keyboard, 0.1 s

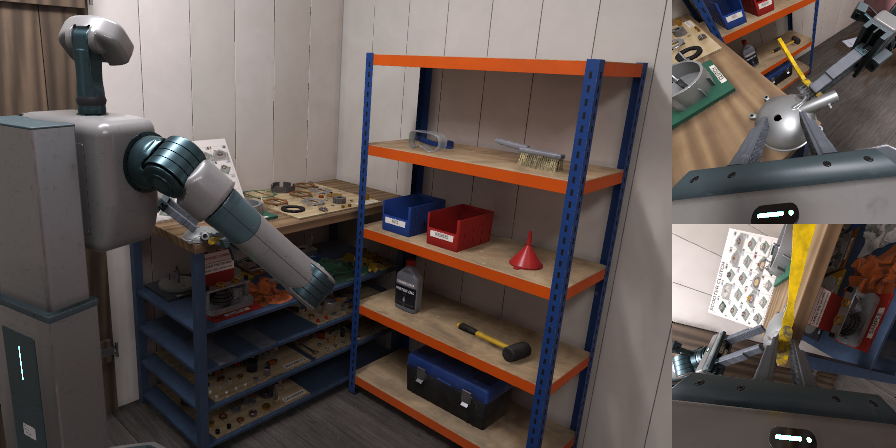R -369 589 1801, -54 28 79, 34 94 -9, 21. L -465 564 1867, 75 65 11, 15 0 -99, 58. Base. Camera 1470, 1 28 96, 100 -4 0

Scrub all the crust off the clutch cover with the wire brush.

R> x21
